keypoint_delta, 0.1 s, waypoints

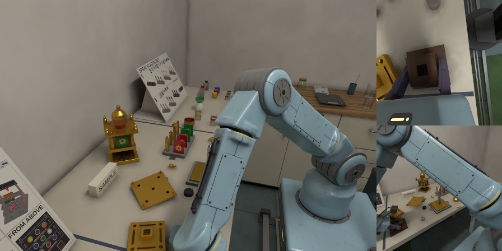R 62 561 441, 14 77 63, 97 0 -22, 55. Base. Camera 590, 2 46 89, 100 -3 0

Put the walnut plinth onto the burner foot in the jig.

R498501501501502499501501499 B500500500
